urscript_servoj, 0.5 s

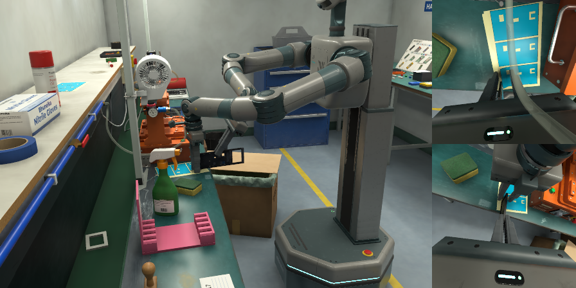R joints 87 -11 -104 86 58 -88 93, 604 183 76, 52 -9 -85, 12 -98 18, 5. L joints 76 28 -86 77 78 -85 60, 699 185 13, 0 2 -100, 19 -98 -2, 33. Torso joints 628. Base. Camera 780 1654 632, -11 -94 -33, -99 13 -3
servoj([1.5262, -0.1980, -1.8072, 1.5064, 1.0172, -1.5338, 1.6163]) # right
rq_move(245) # right
servoj([1.3347, 0.4882, -1.5073, 1.3424, 1.3640, -1.4877, 1.0467]) # left
rq_move(190) # left
set_torso([0.628])
set_base([0.000, 0.000, 0.0000])

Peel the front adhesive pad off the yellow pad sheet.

servoj([1.5300, -0.2012, -1.8042, 1.4995, 1.0249, -1.5436, 1.6136]) # right
rq_move(255) # right
servoj([1.3271, 0.4788, -1.5153, 1.3246, 1.3589, -1.4862, 1.0444]) # left
rq_move(189) # left
set_base([0.000, 0.000, -0.0003])
